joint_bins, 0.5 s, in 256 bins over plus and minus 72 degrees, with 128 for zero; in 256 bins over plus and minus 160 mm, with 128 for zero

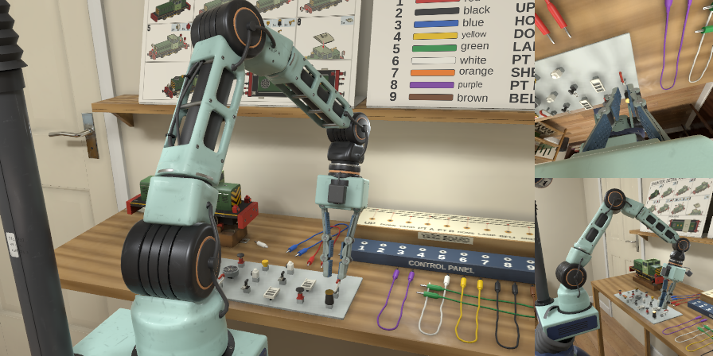R joints -4 33 -24 102 7 68 -23, 405 -125 867, -37 1 -93, 0 -100 -1, 17. Torso joints 274. Base. Camera -542 -390 1376, 88 37 -31, 37 -93 -5

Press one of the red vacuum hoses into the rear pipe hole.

128 131 129 130 129 122 129 31 128 128 128 128
